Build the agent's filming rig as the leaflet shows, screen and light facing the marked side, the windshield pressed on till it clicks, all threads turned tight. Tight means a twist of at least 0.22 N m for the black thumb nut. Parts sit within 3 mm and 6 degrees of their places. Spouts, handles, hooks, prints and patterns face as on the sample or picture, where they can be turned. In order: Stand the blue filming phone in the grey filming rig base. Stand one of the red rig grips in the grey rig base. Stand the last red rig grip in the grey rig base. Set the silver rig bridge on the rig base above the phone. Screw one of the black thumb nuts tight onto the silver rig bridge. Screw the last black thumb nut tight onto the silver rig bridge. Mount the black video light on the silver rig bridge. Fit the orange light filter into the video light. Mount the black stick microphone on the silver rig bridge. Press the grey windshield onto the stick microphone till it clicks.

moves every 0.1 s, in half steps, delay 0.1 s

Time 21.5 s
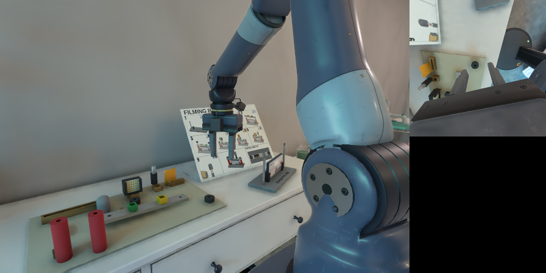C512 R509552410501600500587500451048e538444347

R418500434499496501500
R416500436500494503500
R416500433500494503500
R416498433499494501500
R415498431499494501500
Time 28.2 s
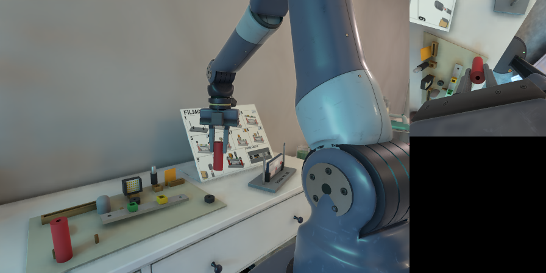C512 R513547419497600498597502476028e540445352

R584484570500494500500
R585484571500494500500
R585486571500496500500
R582486568500496500500
R584484570500496500500
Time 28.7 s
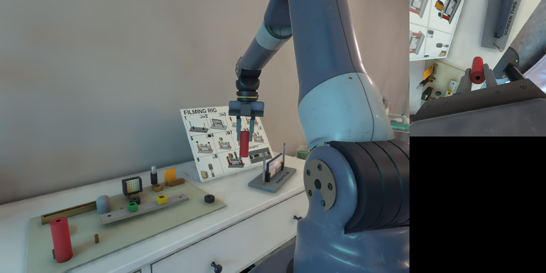C512 R536544438497600497598503480028e547450363

R585484569500496500500
R585484569500496500500
R582486568500496500500
R582486568500496500500
R584488570500496500500
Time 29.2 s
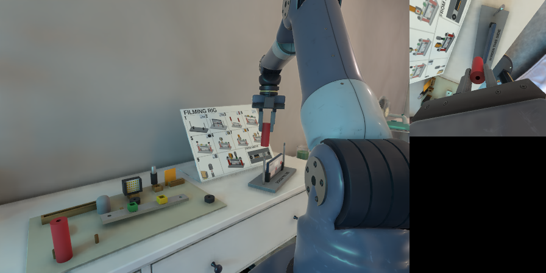C512 R559540457496600496599503484028e556459378

R582490568501496499500
R577494563501496499500
R564498552
R545506537500498500500
R526512522
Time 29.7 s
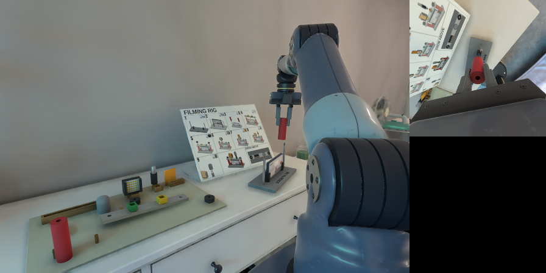C512 R580538475496600496599503488028e566478394

R511508509
R503500500
hold
hold
hold
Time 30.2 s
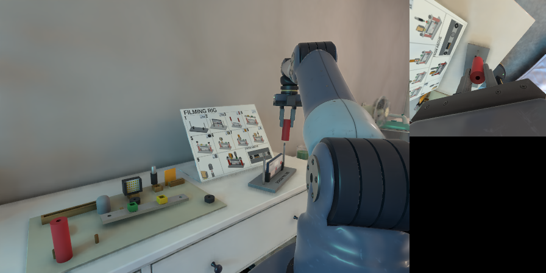C512 R584540478496600495599503488028e568485398

hold
hold
R496496496
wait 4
R499498496
hold
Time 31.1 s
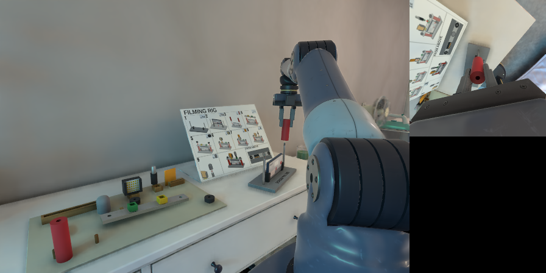C512 R583540478496600495599503488028e568484398

R500498497
hold
hold
hold
R500502497
R500508497501500499500
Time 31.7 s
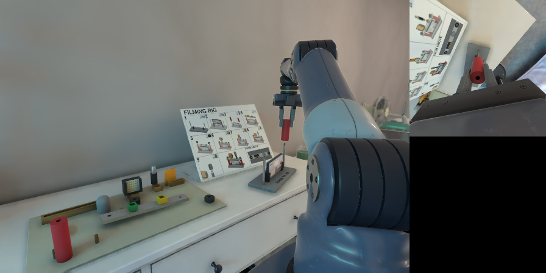C512 R583540478496600495599503488028e568484398

R500510497
R500508497
R500508497
R501508499
R500508500
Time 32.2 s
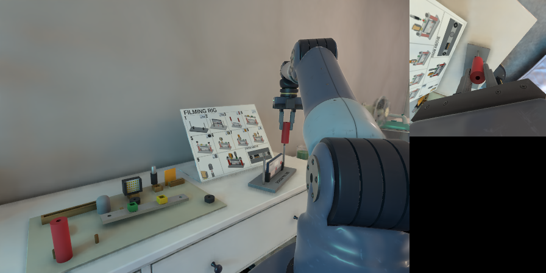C512 R583543478497600496599503488028e568483397

R500510500
R500510497
R500508497
R500508497
R500508497
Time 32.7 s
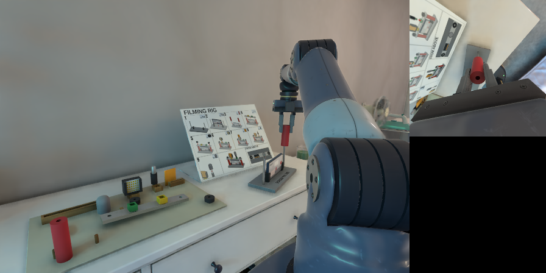C512 R583546478497600496599503488028e568484397

R500504497
hold
hold
R499512496506500497500
R497528494507500496500
R497540494506500495500
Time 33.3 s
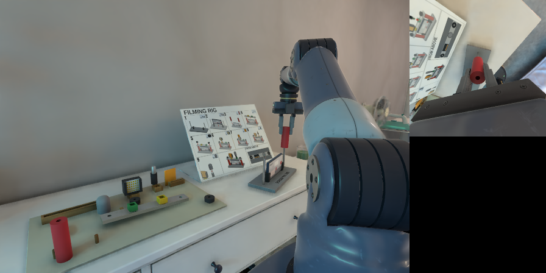C512 R583549478498600498599502488028e567481396

R497550497
R499560499501500499500
R500564497
R500554497
R500536497
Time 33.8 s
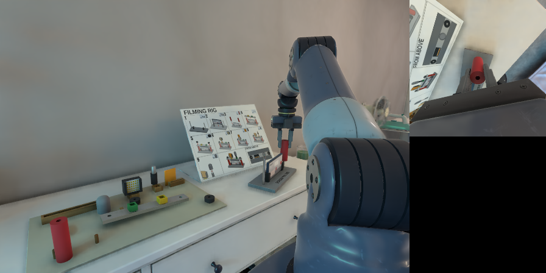C512 R583563477500600500599500489028e567483397

R500524497
R499516499
hold
R500502497
hold
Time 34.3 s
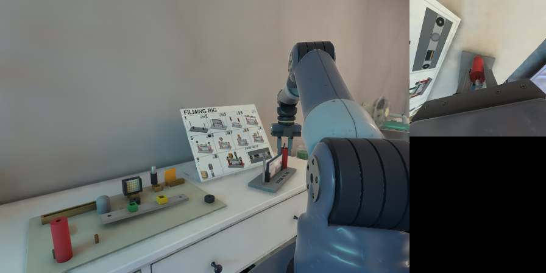C512 R583570477500600500599500489028e567485398

hold
R500502497500500500515
R499500499
hold
hold
hold
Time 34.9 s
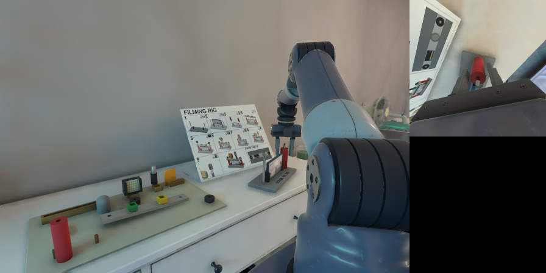C512 R583570477500600500599500488043e567485398

R500480497
R500462497500500500505
R500446497
R497440494
R480434481
R456438464
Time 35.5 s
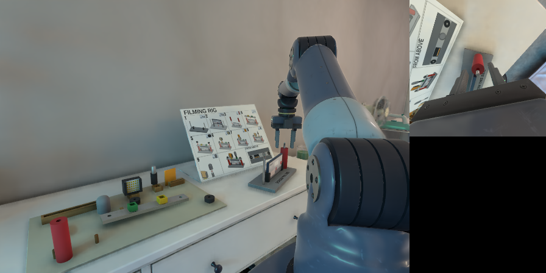C512 R583560477500600500599500488048e567481396

R434454446
R421472435
R415486429
R414492427
R412498429
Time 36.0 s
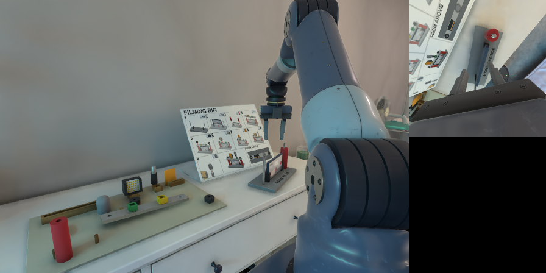C512 R563550461500600500599500488048e556461380

R414502430
R414504430
R414502430
R414502430
R414504427
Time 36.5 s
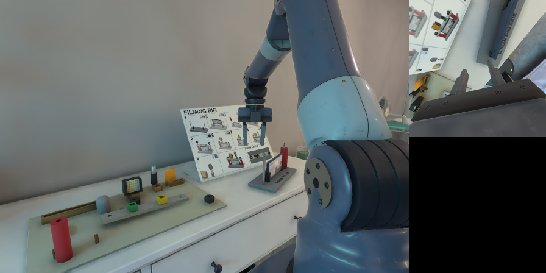C512 R542550444500600500599500488048e548453369

R414504427
R415502431
R414502430
R412504429
R415504429
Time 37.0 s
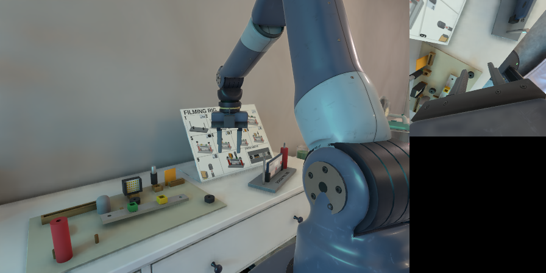C512 R516551423500600500599500488048e539447355

R416504430
R416504430
R414502430
R414502430
R414504430
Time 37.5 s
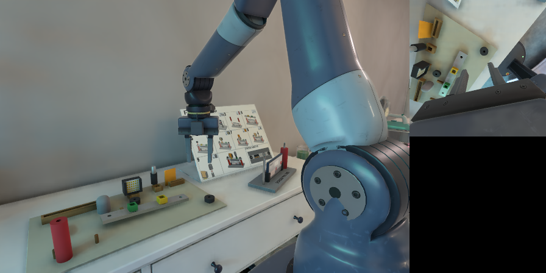C512 R495553406501600501599499488048e533445348

R415504431
R415504431
R415504431
R414502430
R416504430
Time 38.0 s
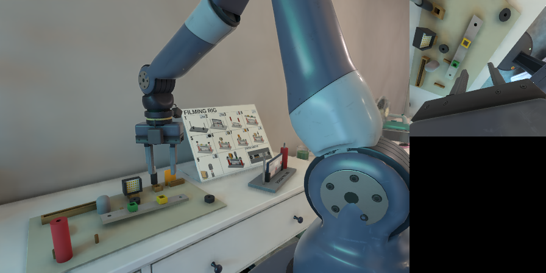C512 R471554387501600501599499488048e524446343

R415504429
R416504430
R415504431
R415506431
R418508432
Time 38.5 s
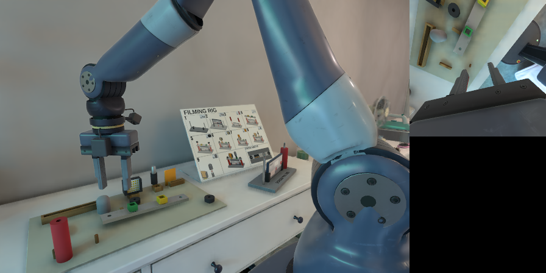C512 R447555368501600501599499488048e512450339

R426512438
R436516448
R456518464
R475518479499500501500
R492510491
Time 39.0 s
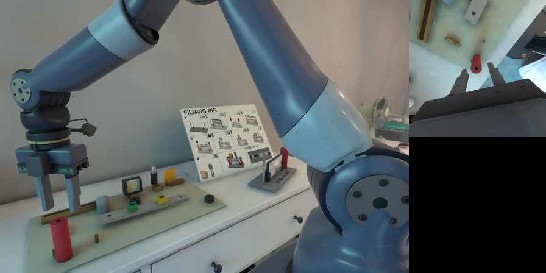C512 R428559353501600501599499489048e499457334

hold
hold
hold
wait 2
R504498502
R506498503
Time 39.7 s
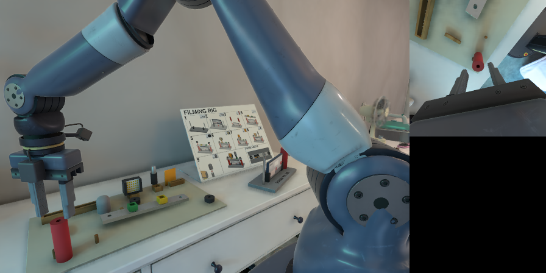C512 R427561352500600500599500488048e498458334

R506498503
hold
hold
R503514500
R501530501499500501500
R501540501
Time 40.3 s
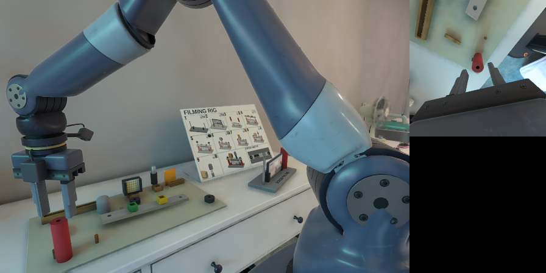C512 R428563352500600500599500488048e497459335

R503540500
R503534500501500501500
R501520499
R503510500
hold
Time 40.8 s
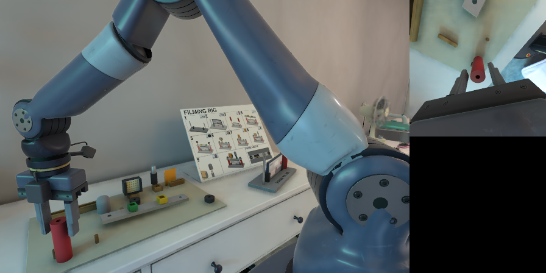C512 R428571352499600500599501488048e494462335

hold
R503498500500500500474
hold
hold
hold
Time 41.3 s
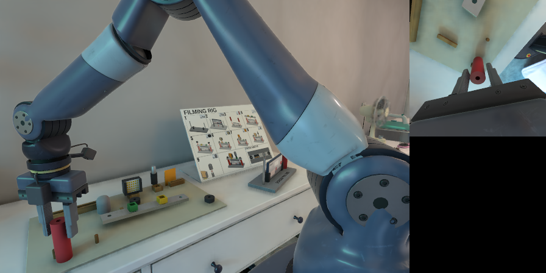C512 R428572353500600500599500488037e494462336

R501498499
hold
hold
R503498500499500501490
hold
hold
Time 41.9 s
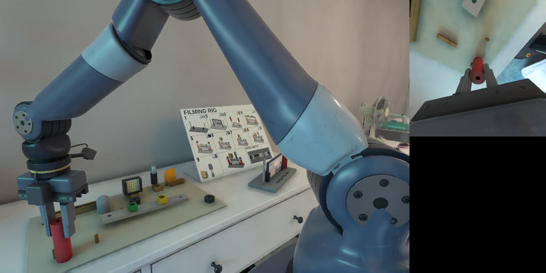C512 R428572352499600500599501488029e494462336

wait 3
R501480499
R504462502
R521450514
R541446527
R566450542
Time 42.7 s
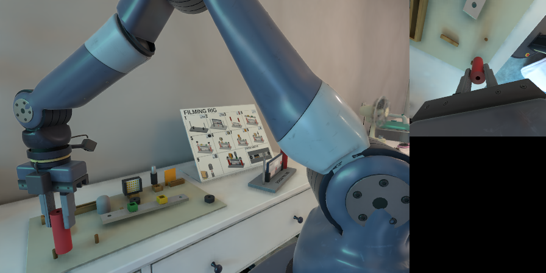C512 R430564354499600500599501488029e500457336

R583460554
R591470560
R594476560500500500500
R595478562
R592480562500500500500
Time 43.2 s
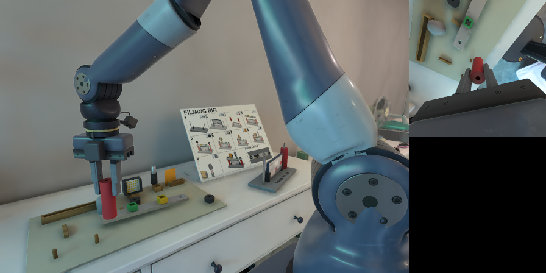C512 R450555367498600499599501488029e514449338

R594480563
R595480562
R594482560500500500500
R592482562
R594480563
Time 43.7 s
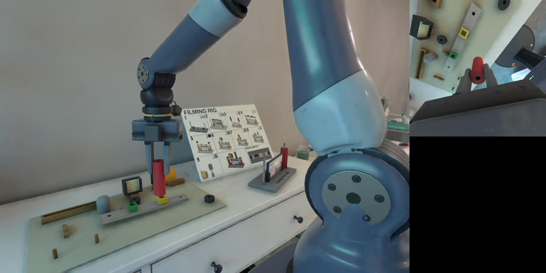C512 R478550386498600498599502488029e532443340

R592480562499500499500
R594482560
R594482563500500500500
R592480562500500500500
R594480563
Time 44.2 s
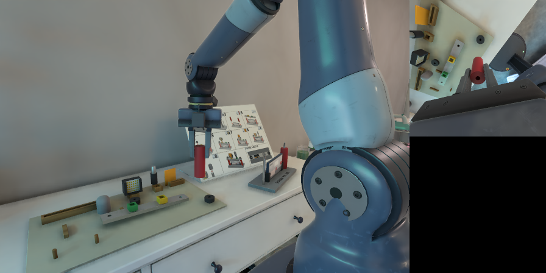C512 R500546401497600497599503488029e539442341

R594482563
R594482563500500500500
R594482563
R594482563
R592484562499500499500
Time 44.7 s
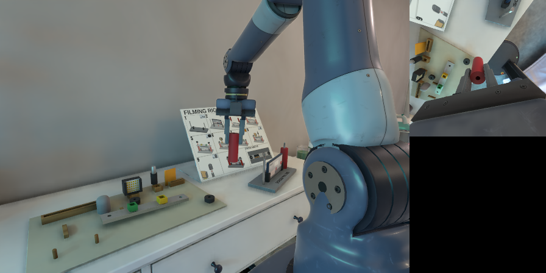C512 R528540419496600497599504488029e547443348

R591486560
R584492559
R574498551
R552506533
R530510518
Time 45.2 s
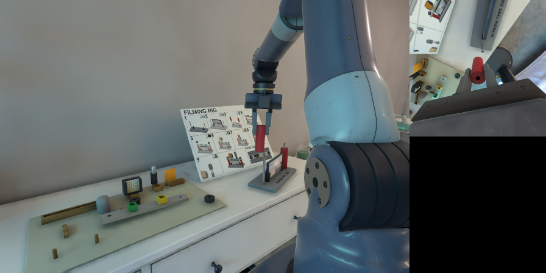C512 R548538433496600496599503488029e552447357

R512508508
hold
hold
R501498499
hold
hold
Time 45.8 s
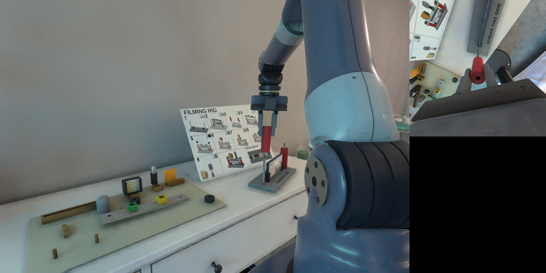C512 R552540436497600496599503488029e553448360

hold
hold
hold
R499500499
R497500497
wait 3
R499500499
R499504499
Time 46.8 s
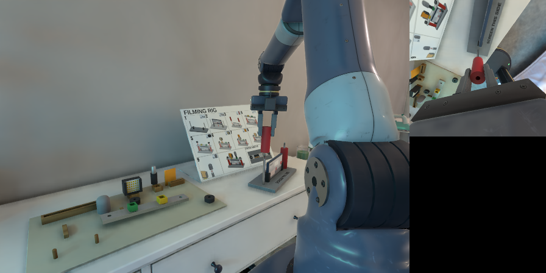C512 R552540436497600496599503488029e553448360

R499508499
R500510500
R500510500
R500510500
R501508499
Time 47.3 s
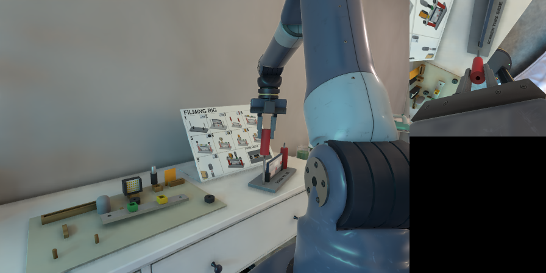C512 R552542436497600496599503488029e553448361

R501508499
R500508500
R500508500
R501508499
R501510499
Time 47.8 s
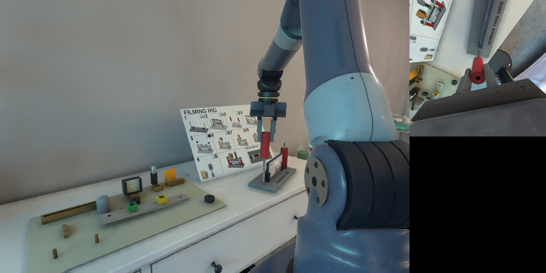C512 R552545436497600496599503488029e553449362

R500508500
R499508499
R500506497
hold
hold
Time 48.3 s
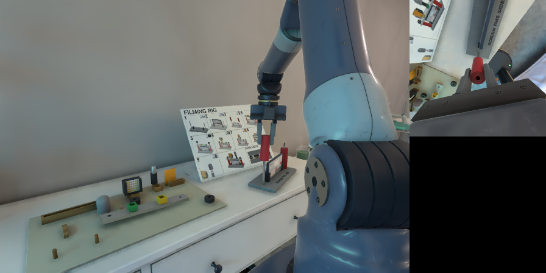C512 R552547436497600496599503488029e553449363

hold
R497512497504500499500
R496528496507500496500
R496542496506500495500
R497552497
R499562499
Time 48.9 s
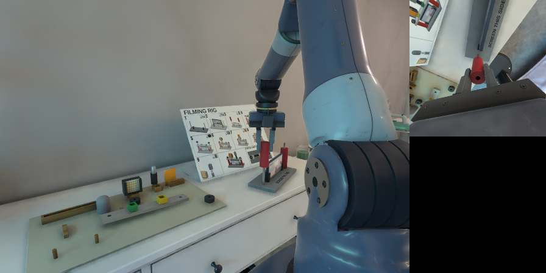C512 R551554435500600500599500488029e552450363

R499564499501500501500
R499554499
R499540499
R499528499
R499518499
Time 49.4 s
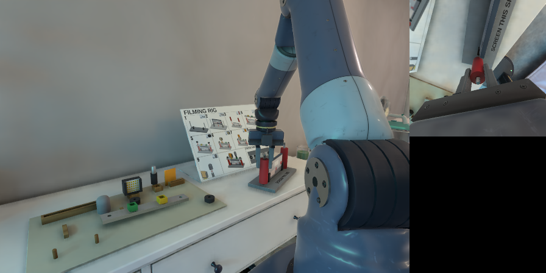C512 R551568435500600500599500488029e552454371

R499508499
hold
hold
R499502499500500500515
R499500499
hold
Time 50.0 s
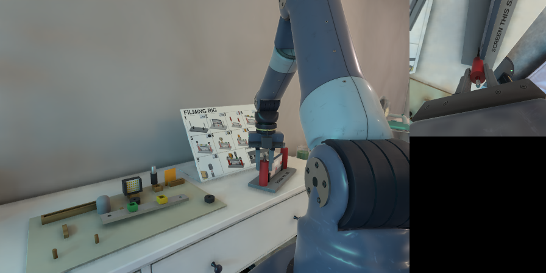C512 R551570435500600500599500488035e552455372

hold
hold
R501480499
R500462497500500500508
R500448497
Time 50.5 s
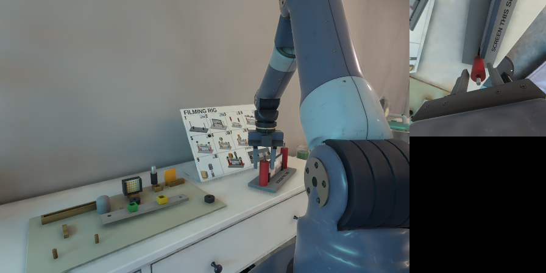C512 R551567435500600500599500488044e552454371

R497440497
R481434491499506501500
R460434483499514501500
R432462470499520501500
R410492461499522501500
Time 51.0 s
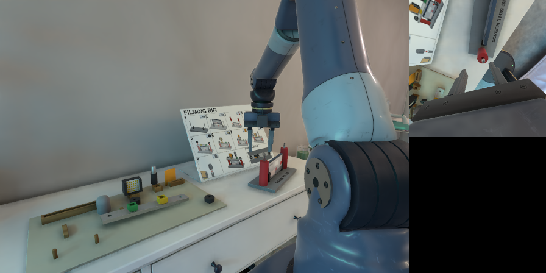C512 R545551433499600500598501481052e550449362

R400512459499524501500
R400520456499526501500
R400524456499526501500
R401522458500526503500
R400524459498528504500
